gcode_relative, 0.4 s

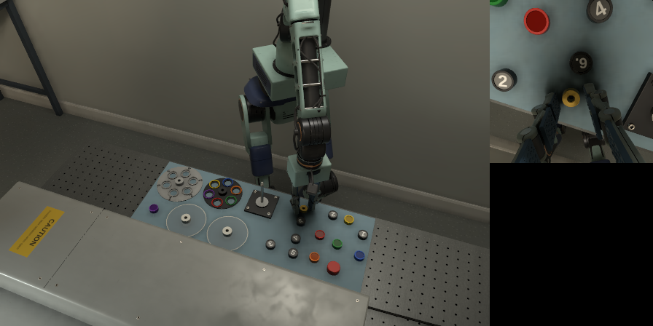R 501 -149 24, 0 0 -100, -4 -100 0, 34. Camera 1124 -484 941, -66 18 -73, 29 96 -2

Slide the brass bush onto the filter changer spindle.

G91 G1 X0.0 Y0.0 Z-0.3 A0.0 B0.0 C0.0 S9.1
